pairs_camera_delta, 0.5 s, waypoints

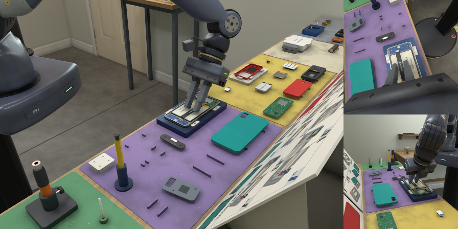R 56 -23 778, -35 93 13, -75 -36 56, 18. Base. Camera 449, -1 -83 -55

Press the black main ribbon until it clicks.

position x=+0 y=-4 z=-3 rotation rx=-0.3 ry=-0.2 rz=-0.2 | base forward=+0 left=+0 turn_left=+0.0
